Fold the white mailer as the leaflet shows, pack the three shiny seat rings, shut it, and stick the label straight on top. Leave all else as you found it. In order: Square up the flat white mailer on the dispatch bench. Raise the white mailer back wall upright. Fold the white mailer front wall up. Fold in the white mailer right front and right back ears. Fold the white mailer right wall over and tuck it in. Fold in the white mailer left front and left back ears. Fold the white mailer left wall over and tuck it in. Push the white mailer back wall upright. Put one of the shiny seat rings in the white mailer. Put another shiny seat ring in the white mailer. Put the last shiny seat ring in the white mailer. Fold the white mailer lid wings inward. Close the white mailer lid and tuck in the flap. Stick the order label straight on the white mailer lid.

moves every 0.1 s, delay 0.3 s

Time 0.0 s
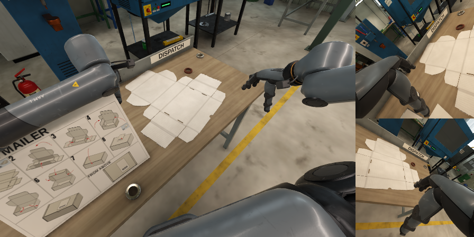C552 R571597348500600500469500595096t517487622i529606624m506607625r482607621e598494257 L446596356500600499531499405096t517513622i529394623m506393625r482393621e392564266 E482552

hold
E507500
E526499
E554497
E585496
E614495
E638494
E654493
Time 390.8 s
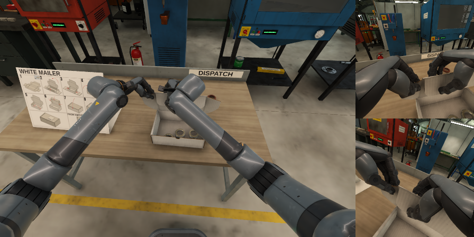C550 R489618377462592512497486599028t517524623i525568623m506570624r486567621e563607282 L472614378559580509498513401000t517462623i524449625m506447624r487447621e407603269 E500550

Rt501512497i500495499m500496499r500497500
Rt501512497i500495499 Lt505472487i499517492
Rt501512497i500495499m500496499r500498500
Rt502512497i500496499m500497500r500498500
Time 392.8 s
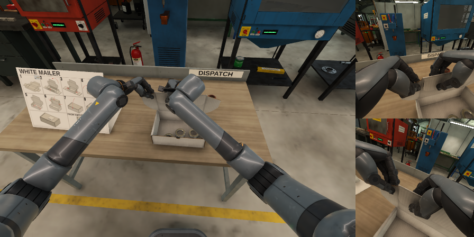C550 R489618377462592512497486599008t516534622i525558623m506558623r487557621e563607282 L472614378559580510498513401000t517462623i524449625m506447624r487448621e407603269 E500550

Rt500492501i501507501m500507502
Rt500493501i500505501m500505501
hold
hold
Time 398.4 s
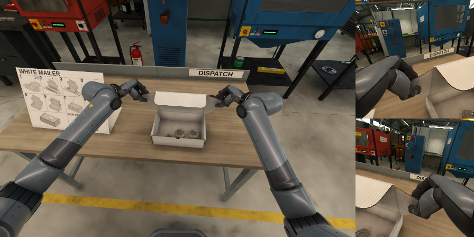C550 R545619373449583523510479597007t517533623i524558625m506555625r486558621e582616254 L464619380555583513492521403006t517466623i524444625m506443624r487447621e404601267 E500550

R499501497500507501500t501509497i500495497m500497498r501494500 L501501497500493499500t500495498i500504498m500501499r500504500
R498502495500513503500t502519493i499490495m500493497 L501502494499487497500t502485494i499510495m500504497
R497502492500517504500t503526488i499486493m500491496 L501503491499484496500t503476490i499515493m500508496
R496502490500518504500m500490496e478510483 L503503489500482496500t504475489i499516493m500509496
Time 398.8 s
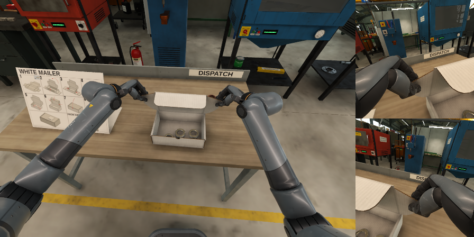C550 R545619372449583524511479597001t517535624i524553625m506553625r487552621e581617254 L464619380554583514493521402001t517464624i524447625m506447625r487448621e404602266 E500550

R495502489500518504500i499486494m500489495e483507483 L504503488500482496500
R493502489500518504500e484505485 L506503488500482496500m500510495
R490502490501519504500m500488494e483504487 L508503488499481496500e530519483
R488502491501519504500i499486493e484504490 L510504488499481496500
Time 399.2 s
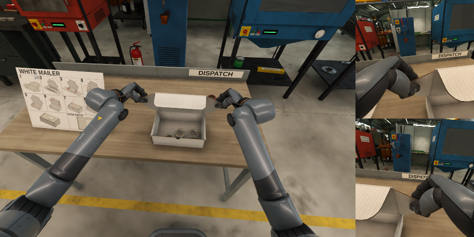C550 R545619370452580535533480592000t516539622i524552624m506553625r487547621e573621248 L465620377554580525516520403000t516461622i524448624m506446625r487452621e411610259 E500550

R487502492501518505500e489502493 L512503489500482495500
R486502493502517506500t504518493i499489495m500491496e494501496 L513504490501483494500t503483493i499513494m500507496
R486502494503516506500t501506498i500496498m500498499e495501497 L513504491501484493500t501494498i500505498m500502499e527509487
R486502494503515506500t499500500i500499500m500502501r500501500e494501498 L514505491502485493500t499500500i500501500m500498501r500499500e517505490
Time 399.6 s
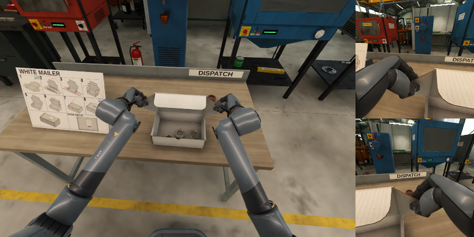C550 R542620366459578548559482579000t516539622i524552624m506553625r487547621e566623242 L466620373549578540543518412000t516461622i524448625m506447624r487452621e423618252 E500550

R485502496503514506500t499499500i500500499m500503501r500502500e494500502 L514504493502486494500t499501500i500500499m500497501r500498500e511503495
R484502497503513505500t499498499i500500499m500503500r500503500e495500506 L515504494501487495500t499502500i500500499m500496501r500497500e508501499
R484502499502512504500t500498500i500500499m500503500r500503500e497499510 L516503496501488495500t499502500i500500499m500496500r500497500e506500503
R484501500502511504500t500494500i500504500m500507500r499507500e498499513 L517502497502490496500t499506500i500496499m500493500r499493500e505499506
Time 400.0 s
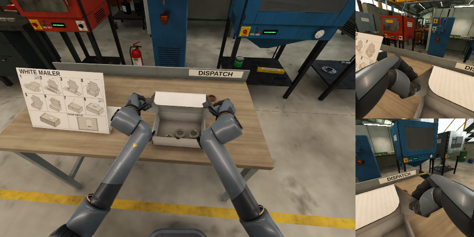C550 R538621363466572560577485561000t517538623i524555625m506552625r487547621e563623240 L469621370544572553565515426000t517462623i524445626m506448624r487452621e434622246 E500550

R484500502502508503500t500490501i501508500m500509500r499514500e497498514 L517501499501492497500t500510500i501491499m500492500r499487500e505499509
R486500503501505502500t500492501i501508499e496498514 L516501501500495499500r499487500e505499510
R491501503500503501500t501497501i501506499e497499509 L510501501t501503501i500496499r499492500e503499507
Rt501501500 Lt500499501i500501499e501500503
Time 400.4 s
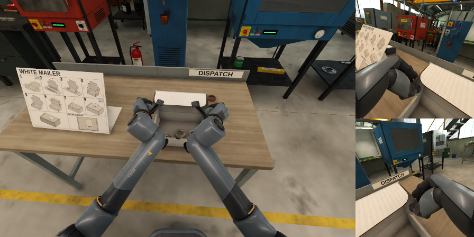C550 R532621362474568568588489545007t516535623i525559625m506557625r487551621e562623244 L475621368538568563579512439007t516465623i525440626m506442625r487448621e437622247 E500550

Ri500499499 Li500503499r500499500
Rr500501500 Li500505499
Ri500496500 Li499506499
Li499507499
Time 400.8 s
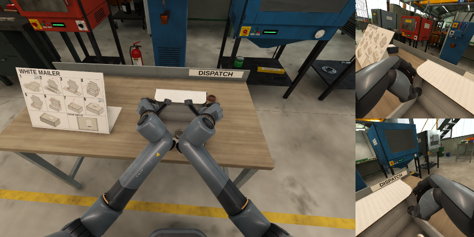C550 R529621363476567571591490540022t517528624i525569624m506564625r486564621e561622247 L479621368536567565582511443022t517472624i526430625m506436625r486436621e438622249 E500550

Ri500495500 Li499507499
Ri500495500 Li499507499
hold
Ri500496500 Li499506499
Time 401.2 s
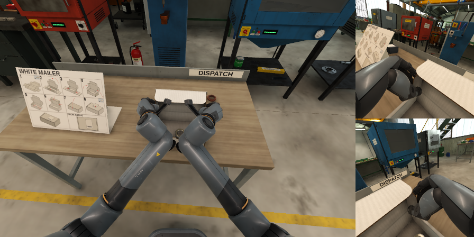C550 R529621363476567571591490540020t517529623i525567624m506564625r486564621e561622247 L479621368536567565582511443020t517471624i525433624m506436625r486436621e438622249 E500550

hold
Li499506499
hold
hold
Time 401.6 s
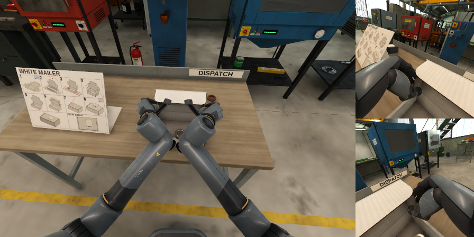C550 R529621363476567571591490540019t517529623i525564625m506564625r486564621e561622247 L479621368536567565582511443018t517471624i525435624m506436625r486436621e438622249 E500550

hold
Li500504499
R502499503497497499500t500494501i500505500m500506500r499506500e506498506 L500499502498502500500t500505500i500498500m500495500r500495500e494497507
R506497507493492498500t500489501i501512500m500511500r499510500e517495514 L497497507493507502500t500510500i501490500m500489500r499491500e487494516
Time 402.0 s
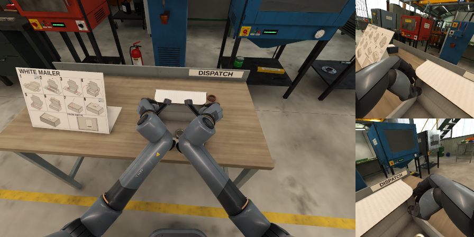C550 R529621363476567571591490540018t517529623i525563625m506564625r486564621e561622247 L479622368536567565582511443018t517471624i525437625m506436625r486436621e438622249 E500550

R510496508492489498500t500490500i501514499r499510500e524494514 L493496509492511504500t500510500i501488500r499490500e483493516
R513498505494487497500i501511499e521497503 L490498507495513504500i501489499
R514499502496486496500i501506499e517498495 L488498504498514504500i501493499
R513498500497485496500i500501500 L487498503498515505500
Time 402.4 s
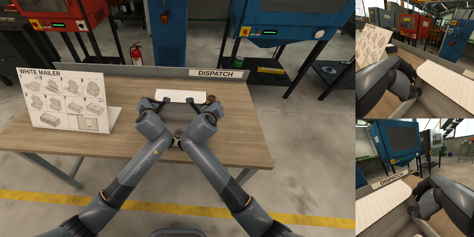C550 R530621364474570566589490545028t517525624i525568625m506569625r485569621e564622250 L478621369538570560579509439025t516475624i525434625m506432625r486432621e436621253 E500550

R513497502497484495500i500497501 L487497505498515506500i500500501
R513497505496484494500 L488497507497516506500i500502501
R512495506496485494500 L490494508497516506500i500503501
R510490506497485495500i500498500 L492489507498515506500
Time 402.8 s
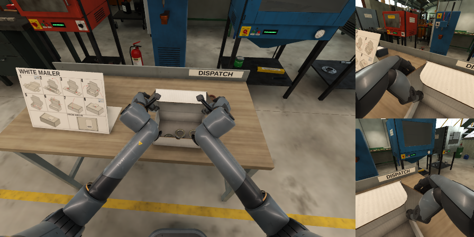C550 R536620365464577553575490565042t517519623i526579624m506575625r485575621e575620250 L473621371544577546562511422041t516481624i526422624m506425625r485425621e424617256 E500550

R507484503497485494500 L494484504499515507500
R503479500498486494500 L497479500499514507500
R500477503497486494500e519485519 L500477504498513507500
R500477513497487493500 L502477513498513507500
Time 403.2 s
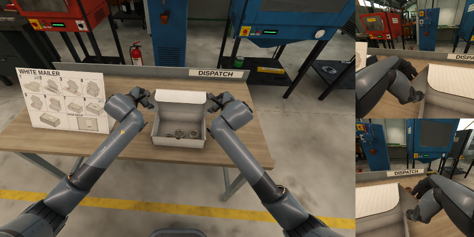C550 R540618367461582542559488580040t517519623i526576625m506575625r485575621e582617252 L469619373546582534544512411040t516481624i526425625m506425625r485425621e416612259 E500550

R504482520498488493500 L500482521499513507500
R511489522499488496500 L494488523499512504500
R514494518499489498500 L489495521500510502500
R513499515500491499500 L490499517501508501500
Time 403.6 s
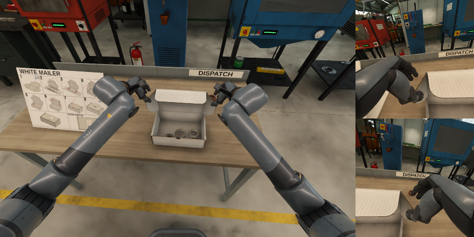C550 R540609369462587530540486591040t517519623i526575625m506575625r485575621e590610261 L469610375543587523523514404040t516481624i526425625m506425625r485425621e409605269 E500550

R509506512500495500500 L493506513501506501500
R505515508500498500500 L497514508
R501521504 L500521504
R499524501 L501525501
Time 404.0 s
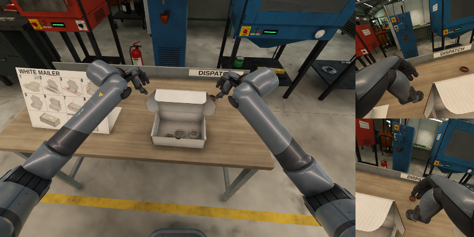C550 R545606377462590523524486596040t517519623i526575625m506575625r485575621e594604267 L465607384542590516507514401040t516481624i526425625m506425625r485425621e407597276 E500550

R499519500 L501519500
R499510500 L501510499e499501499
hold
hold
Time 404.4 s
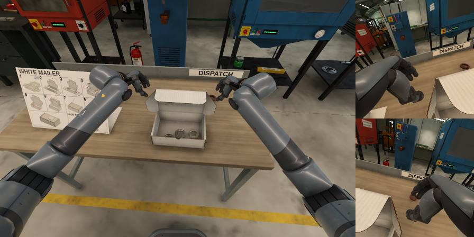C550 R546615379461590522522486596040t517519623i526575625m506575625r485575621e593606266 L465616386542590515505514401040t516481624i526425625m506425625r485425621e409599275 E500550

hold
hold
R495503494498497500500 L503503493498502500500
R490507488496495500500 L507507487496505501500
R489506489497493499500 L509506486496507501500
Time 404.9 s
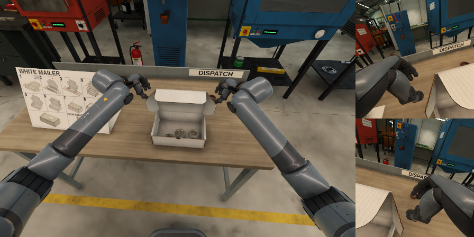C550 R546617379461590522523486596040t517519623i526575625m506575625r485575621e593606266 L465617386542590515505515401040t516481624i526425625m506425625r485425621e408599275 E500550

R489502492499492499500 L510502490499508501500
R489500495500491499500 L511501493500508501500
R489500496500491499500 L511501494500509501500t501500500
R488500497500491499500 L511500495500509501500
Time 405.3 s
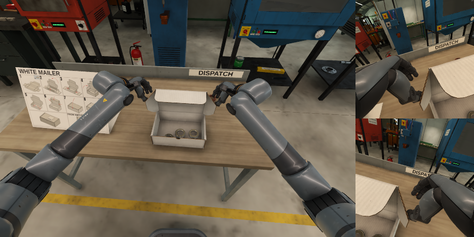C550 R543619376461590516516490598040t517519623i526575625m506575625r485575621e594606265 L467619382541591509499511401040t516481624i526425625m506425625r485425621e407599274 E500550

R487500498500492499500 L511500496500508501500
R487500499500492499500t501500501 L512499497500508500500
R487500500500491500500 L513499497500509500500
R488499501500491500500 L513500498500509501500t502501500
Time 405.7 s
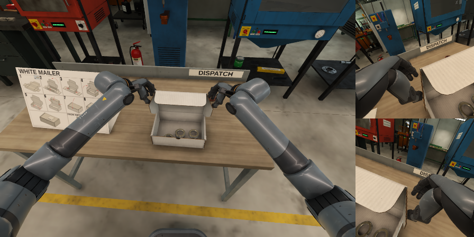C550 R538619373460591511503489599040t516519623i526575625m506575625r485575621e595605266 L472620379541591504486511402039t516481624i526425625m506425625r485425621e406597275 E500550

R489500500500492499500e502493508 L512500498500508501500
R492503493501495499500t502501500 L507502492501505500500
R496506485503499500500 L502506484503501500500t503500500
R498508482504500500500 L499508481504499500500
